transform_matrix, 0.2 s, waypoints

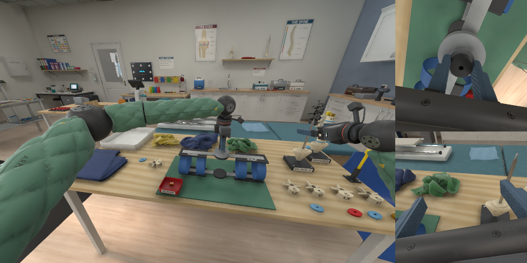R 523 -647 315, 93 -20 -29, -16 -97 17, 110. L 680 -302 192, 0 0 -100, -96 28 0, 30. Base. Camera 149 -31 535, 88 -24 -41, -26 -97 0
right matrix: 0.319 -0.159 0.934 0.523 0.108 -0.973 -0.203 -0.647 0.941 0.166 -0.294 0.315; gripper: 0.110
left matrix: -0.285 -0.959 -0.002 0.680 -0.959 0.285 0.002 -0.302 -0.002 0.002 -1.000 0.192; gripper: 0.030
base: 0.000 0.000 0.000

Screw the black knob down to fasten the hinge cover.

right matrix: 0.320 -0.159 0.934 0.523 0.107 -0.973 -0.203 -0.647 0.941 0.165 -0.295 0.315
left matrix: -0.692 -0.722 -0.007 0.679 -0.722 0.692 0.002 -0.303 0.004 0.006 -1.000 0.192; gripper: 0.026
